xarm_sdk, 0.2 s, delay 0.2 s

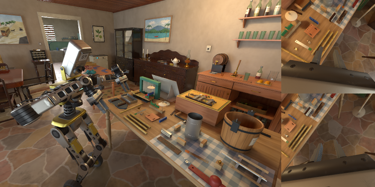R 420 -178 320, 53 12 -84, 22 -98 0, 37. L 420 186 320, 53 -11 -84, -21 -98 0, 35. Base. Camera 817 -797 729, -25 89 -39, 96 28 2
right.set_servo_cartesian([420.0, -178.3, 319.7, 179.8, -32.9, 12.7])
right.set_gripper_position(286)
left.set_servo_cartesian([420.0, 186.2, 319.9, -179.9, -32.9, -12.0])
left.set_gripper_position(271)
base.move(0.0, 0.0, 0.0)

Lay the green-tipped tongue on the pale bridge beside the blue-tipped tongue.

right.set_servo_cartesian([419.7, -178.4, 319.8, 179.8, -33.0, 12.7])
left.set_servo_cartesian([423.8, 196.5, 308.4, -179.9, -33.0, -7.9])
left.set_gripper_position(283)
base.move(-0.3, 0.0, 0.0)
